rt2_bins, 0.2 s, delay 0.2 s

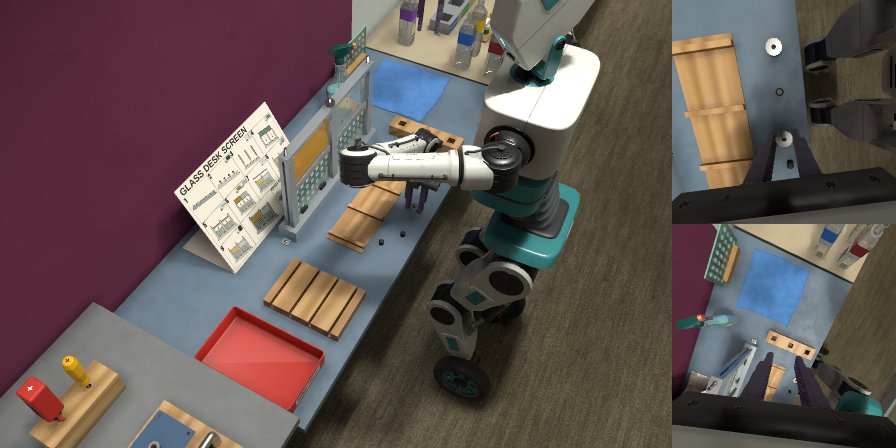R 440 -291 1118, 0 0 -100, -97 -25 0, 39. L 279 88 771, 1 0 -100, -100 -1 -1, 29. Base. Camera -97 1227 2108, 32 -56 -77, -87 -49 -1

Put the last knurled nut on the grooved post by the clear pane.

0 128 128 128 128 128 128 178 147 143 155 129 127 155 254 128 128 128
